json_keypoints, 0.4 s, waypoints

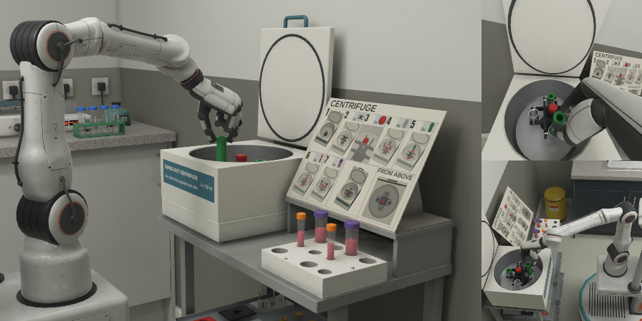R 609 191 257, 17 31 -94, 88 -48 0, 14, tips 21 43 176, 21 93 177, 9 64 89, -15 61 79, -31 60 72. Base. Camera -341 -1316 531, 55 81 -19, 83 -56 0
{"arm": {"points": [588.8, 153.5, 369.7, 594.3, 199.0, 257.5, 624.1, 182.6, 257.5], "thumb": [21.1, 43.1, 176.0], "index": [21.3, 93.1, 177.4], "middle": [9.4, 63.9, 89.2], "ring": [-14.6, 60.9, 79.2], "little": [-31.1, 59.5, 71.9]}, "base": [0.0, 0.0, 0.000]}

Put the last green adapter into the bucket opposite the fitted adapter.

{"arm": {"points": [589.0, 153.6, 320.4, 600.7, 195.8, 208.2, 618.2, 186.1, 208.2], "thumb": [21.6, 54.0, 173.1], "index": [22.9, 82.9, 175.2], "middle": [9.3, 63.7, 89.3], "ring": [-15.0, 61.4, 78.9], "little": [-30.3, 59.1, 72.3]}, "base": [-0.1, 0.0, 0.000]}
